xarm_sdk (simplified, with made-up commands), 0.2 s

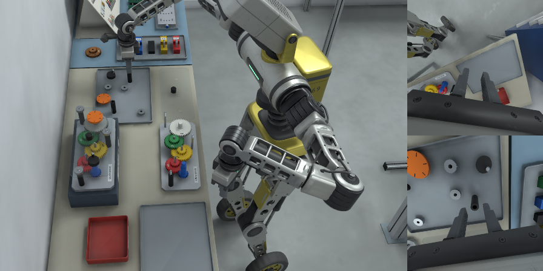R 410 -460 934, 0 0 -100, -22 -98 0, 33. L 333 325 1122, 0 0 -100, 80 59 1, 26. Base. Camera 726 1016 2261, -27 -60 -76, -93 36 5
right.set_servo_cartesian([409.9, -459.9, 933.9, 179.9, 0.0, -12.4])
right.set_gripper_position(253)
left.set_servo_cartesian([332.7, 324.7, 1121.6, 179.7, 0.0, 126.5])
left.set_gripper_position(201)
base.move(0.0, 0.0, 0.0)

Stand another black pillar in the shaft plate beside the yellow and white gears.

right.set_servo_cartesian([410.7, -459.2, 921.9, 179.9, -0.1, -12.5])
left.set_servo_cartesian([333.0, 324.9, 1121.4, 179.7, 0.0, 126.5])
base.move(-0.1, 0.0, 0.0)
